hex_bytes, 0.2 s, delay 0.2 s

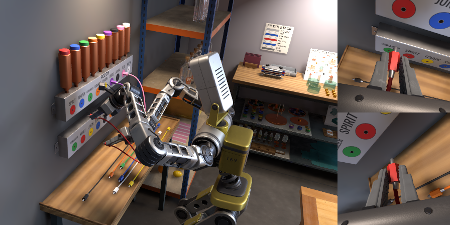R -199 860 1281, -84 55 -3, 36 59 72, 17. L -251 666 1191, -71 68 18, 24 -1 97, 17. Base. Camera 1038, 4 46 89, 100 -10 0

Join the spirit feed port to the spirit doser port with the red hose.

8AE7AC8F68447EA7DDFF08B47F98B77F280C819FF3800800800
